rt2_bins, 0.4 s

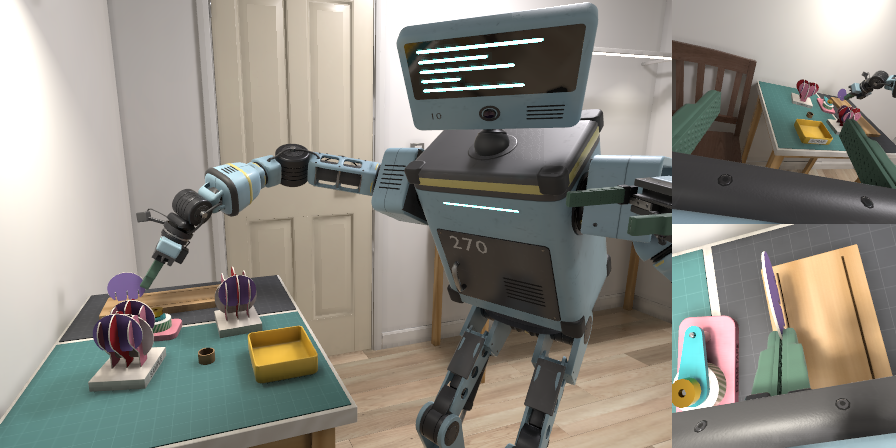R 681 -561 881, 51 -23 -83, -42 -91 -1, 1. L 410 286 1117, 74 -67 -7, -66 -74 10, 110. Base. Camera 992 419 1205, -67 -71 -20, -72 69 -1

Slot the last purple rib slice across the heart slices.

0 91 169 161 128 128 131 255 128 128 128 128 128 128 0 128 128 128
